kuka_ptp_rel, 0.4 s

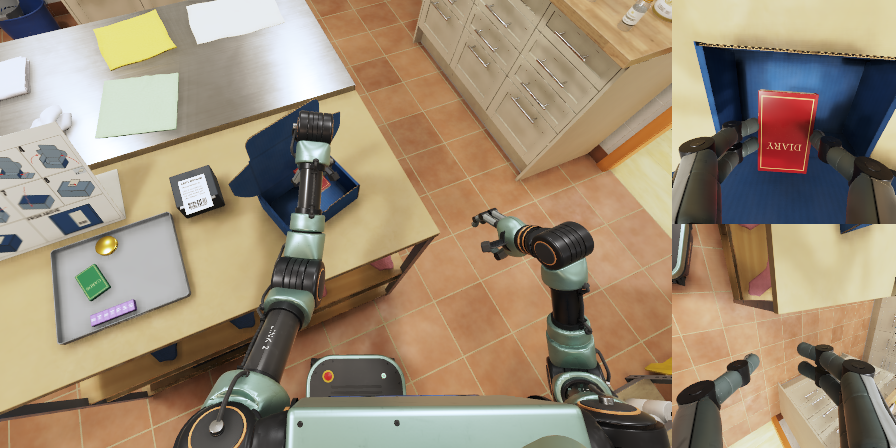R joints 8 30 133 36 -104 4, 482 -271 1035, 48 13 -87, 81 32 50, 41, tips 0 -36 146, 12 22 147, -12 23 146. L joints 50 -12 66 -14 -108 -46, 659 159 1007, 13 8 -99, -65 76 -3, 53, tips 0 36 146, 12 -34 147, -12 -34 146. Torso joints 760. Base. Camera 169 111 1780, 41 -2 -91, -1 -100 2

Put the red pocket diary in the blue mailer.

R: PTP_REL {A1 0.00, A2 -0.03, A3 0.06, A4 -0.02, A5 -0.05, A6 0.01}
R: GRIP(27.8)
R: SET_thumb({thumb_x 0.0, thumb_y 4.6, thumb_z -0.5})
R: SET_index({index_x 0.0, index_y -2.7, index_z 0.0})
R: SET_middle({middle_x 0.0, middle_y -2.7, middle_z 0.0})
L: PTP_REL {A1 3.11, A2 -0.08, A3 -17.58, A4 1.60, A5 11.71, A6 2.92}
L: GRIP(38.4)
